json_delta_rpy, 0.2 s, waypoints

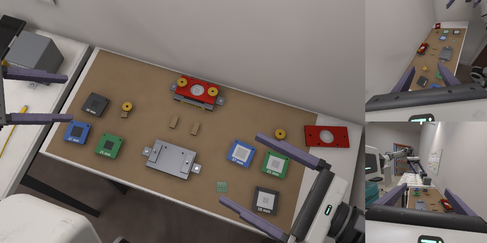R 434 -96 228, 3 100 -7, 100 -3 -1, 128. L 385 300 212, 58 -50 -64, -73 -66 -15, 76. Camera 252 -98 844, 31 22 -92, 51 -86 -4

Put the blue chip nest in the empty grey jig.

{"right": {"position": {"x": -0.1, "y": 0.1, "z": 0.0}}, "left": {"position": {"x": -3.6, "y": 6.0, "z": -48.5}, "rotation": {"roll": 0.5, "pitch": 3.8, "yaw": -8.5}}}
